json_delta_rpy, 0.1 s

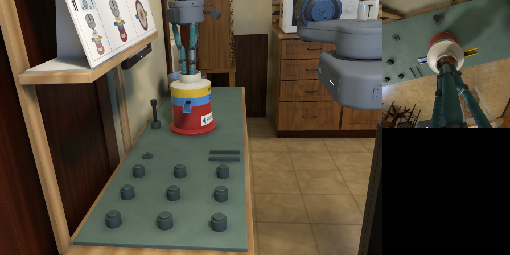R 522 -101 198, 1 1 -100, 50 -87 0, 20. Camera 374 932 434, 14 -92 -38, -99 -12 -6

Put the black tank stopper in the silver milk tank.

{"arm": {"position": {"x": 0.0, "y": 0.2, "z": 3.9}}}
